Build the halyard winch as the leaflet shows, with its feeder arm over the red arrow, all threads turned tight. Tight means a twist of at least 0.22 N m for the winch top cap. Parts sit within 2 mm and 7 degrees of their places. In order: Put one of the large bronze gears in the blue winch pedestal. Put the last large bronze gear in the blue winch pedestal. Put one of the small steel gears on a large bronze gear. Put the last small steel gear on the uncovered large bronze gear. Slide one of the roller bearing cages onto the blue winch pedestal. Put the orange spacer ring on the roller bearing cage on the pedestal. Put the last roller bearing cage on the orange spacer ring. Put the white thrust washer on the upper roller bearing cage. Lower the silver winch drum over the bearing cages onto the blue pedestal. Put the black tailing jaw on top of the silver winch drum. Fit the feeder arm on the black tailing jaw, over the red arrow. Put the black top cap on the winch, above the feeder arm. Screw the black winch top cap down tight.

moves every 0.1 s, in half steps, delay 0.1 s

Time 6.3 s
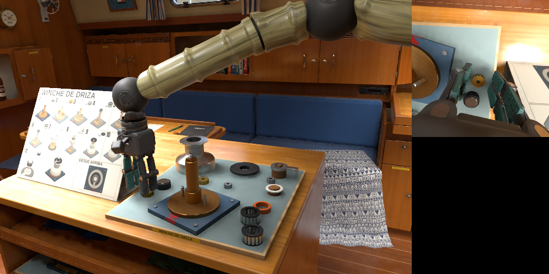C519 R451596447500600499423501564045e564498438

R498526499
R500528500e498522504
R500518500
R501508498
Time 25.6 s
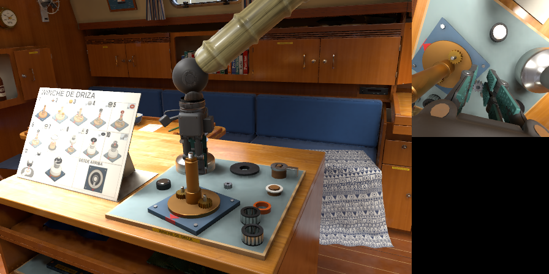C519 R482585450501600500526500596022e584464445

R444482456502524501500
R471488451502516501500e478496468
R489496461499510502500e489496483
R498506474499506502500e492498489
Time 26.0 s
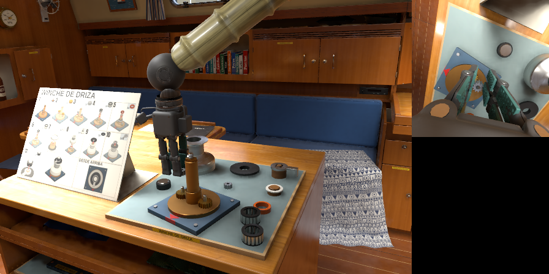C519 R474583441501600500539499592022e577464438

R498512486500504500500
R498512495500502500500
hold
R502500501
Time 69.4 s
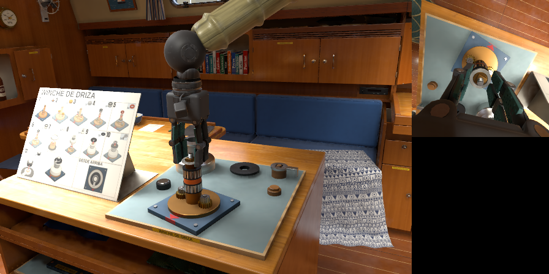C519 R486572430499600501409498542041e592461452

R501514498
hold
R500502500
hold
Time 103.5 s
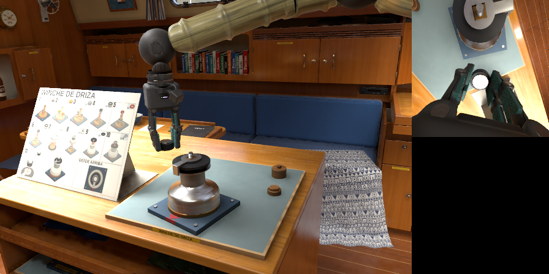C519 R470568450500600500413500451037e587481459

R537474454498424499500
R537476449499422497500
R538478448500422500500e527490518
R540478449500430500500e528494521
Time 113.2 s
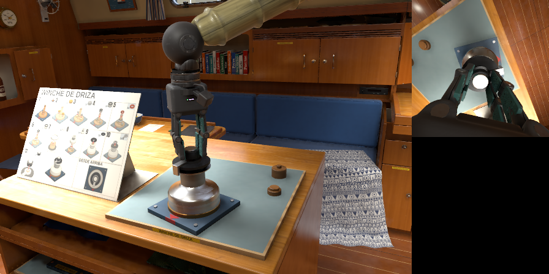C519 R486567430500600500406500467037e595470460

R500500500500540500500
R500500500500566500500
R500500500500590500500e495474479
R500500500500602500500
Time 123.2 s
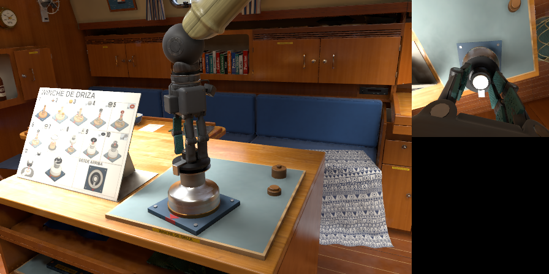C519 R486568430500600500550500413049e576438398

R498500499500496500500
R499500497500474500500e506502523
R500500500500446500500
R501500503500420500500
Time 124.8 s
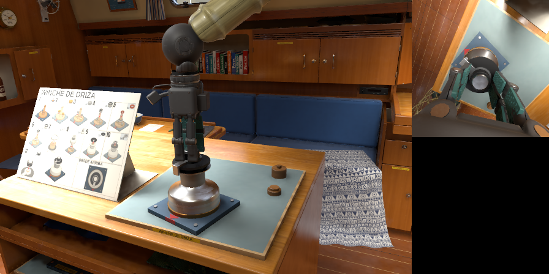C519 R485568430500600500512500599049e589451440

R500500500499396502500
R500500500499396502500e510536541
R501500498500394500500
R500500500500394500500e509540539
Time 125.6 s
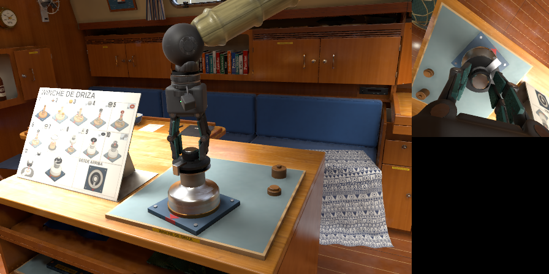C519 R486568430500600500400500508049e594467458

R501500498500432500500e505524516
R500498500500464500500
R500500500500488500500
hold
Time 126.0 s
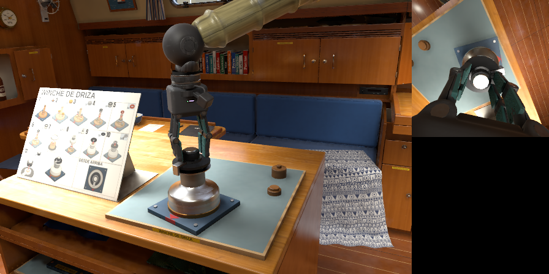C519 R486568430500600500406500467049e595471461

hold
hold
hold
R500500500500502500478
hold
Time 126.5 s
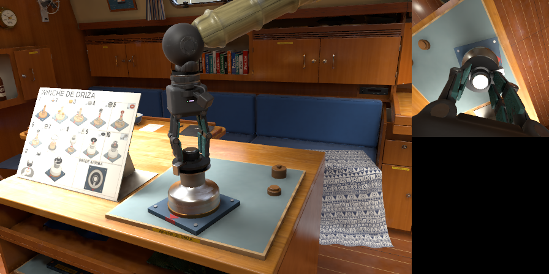C519 R486568430500600500406500467049e595471461

hold
hold
R501500498500514500500
R501500498500538500500
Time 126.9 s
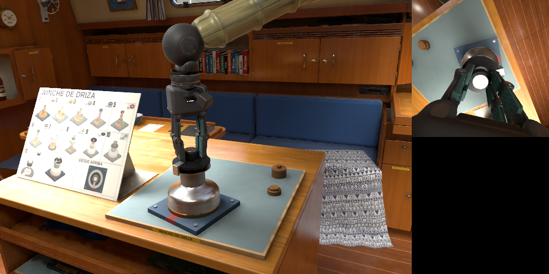C519 R486568430500600500405500469037e595471461

R501500498500564500500
R500500500500584500500e495478484
R500500500500596500500
R500500500500600500500
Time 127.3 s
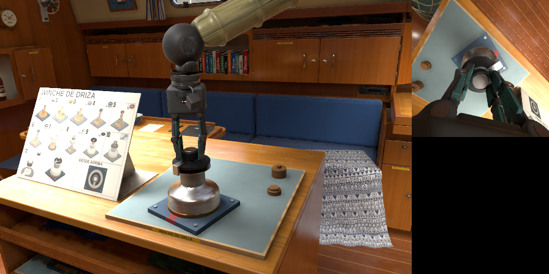C519 R486568430500600500402500521037e594466457

R498500499500602500500e492468471
R498500499501600498500
R498500499501600498500
R498500499500600500500e490468463
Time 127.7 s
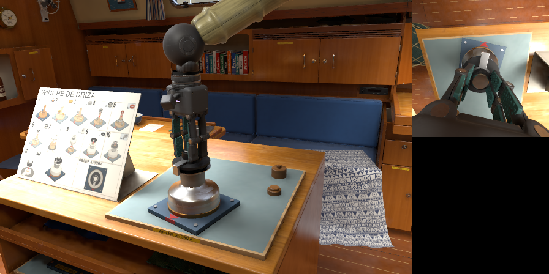C519 R486568430500600500437500577037e592460452

R498500499500600500500
R498500499501600498500
R498500499501600498500e485468454
R498500499500600500500
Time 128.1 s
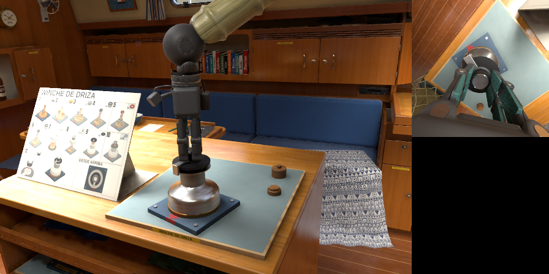C519 R486568430500600500517500598037e589451441

R497500501500602500500
R497500501501600498500e483472446
R498500499501600498500
R498500499501600498500
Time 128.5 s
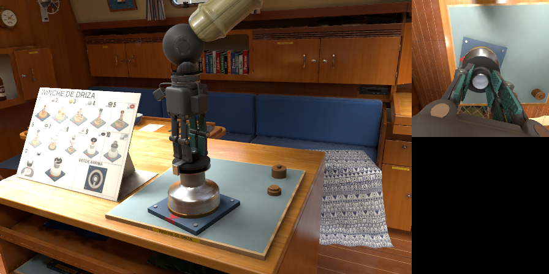C519 R486568430500600499575500566037e587446432

R498500499501600498500e481478436
R500500500501600498500
R500500500501600498500e478484433
R500500500502600496500
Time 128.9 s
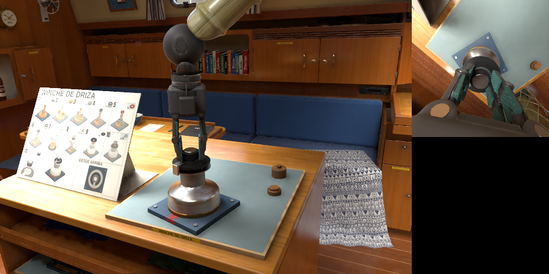C519 R486568430499600499600501496037e583441419

R500500500502594496500e477492436
R500500500501582498500
R500500500501568498500
R500500500501558498500
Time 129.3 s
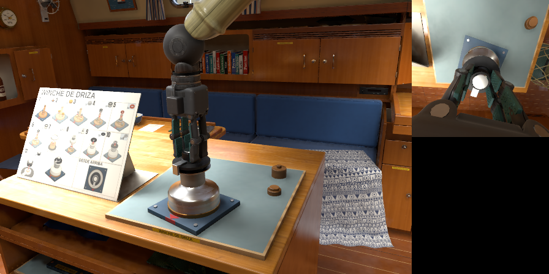C519 R486568430499600500570500428037e578438403

R500500500501544498500
hold
R500500500500510500500
hold
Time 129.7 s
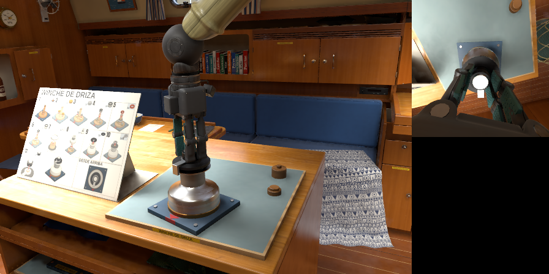C519 R486568430500600500550500414037e576438399

hold
R500500500500516500500
R500500500500530500500e496502487
R500500500500522500500
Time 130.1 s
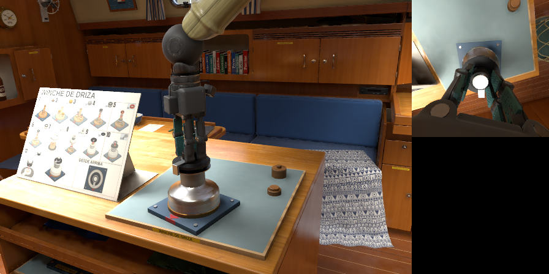C519 R486568430500600500547500412037e576438398

hold
R500500500500504500500
hold
R500500500500504500521
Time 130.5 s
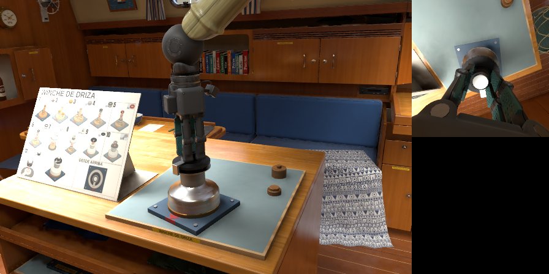C519 R486568430500600500539500408036e576438397

hold
hold
hold
R501494498
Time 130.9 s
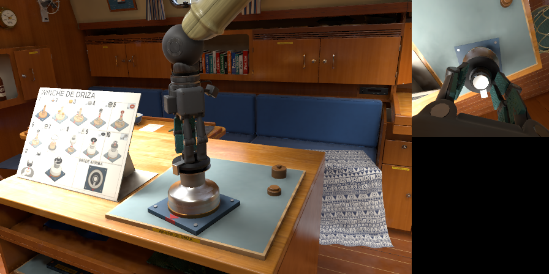C519 R486568430500600500538500407057e576438397

R500470500
R500442500
R501422498
R501416498
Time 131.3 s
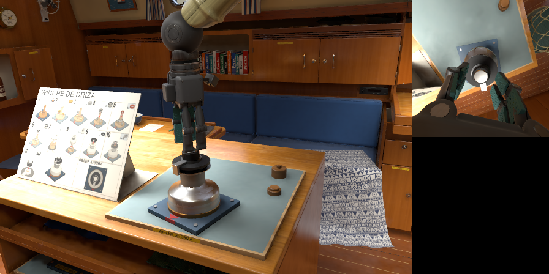C519 R486557430500600500537500407057e580433395

R500430500e524474497
R500450500
R499476502
R498492499
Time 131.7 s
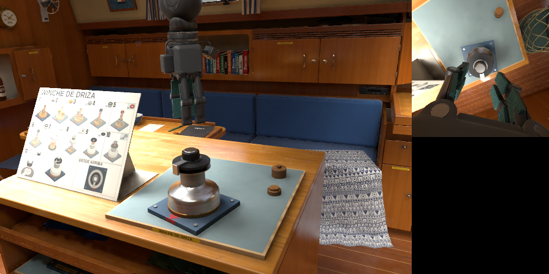C519 R486545430500600500537500407057e584429394

R498500499
hold
hold
hold
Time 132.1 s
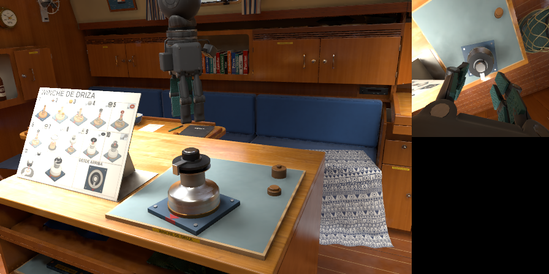C519 R485545430500600500537500407057e584429394

hold
hold
hold
hold
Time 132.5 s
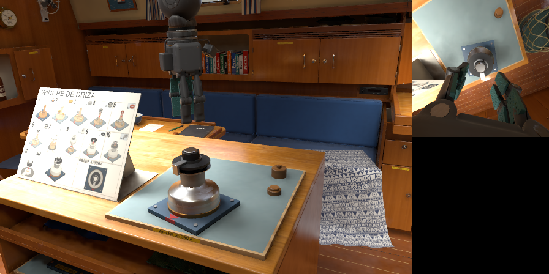C519 R485545430500600500537500407057e584429394

hold
hold
hold
hold
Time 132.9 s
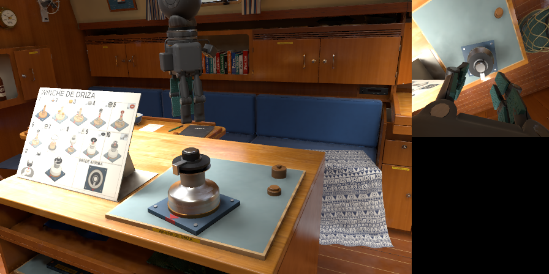C519 R485545430500600500537500407057e584429394

done
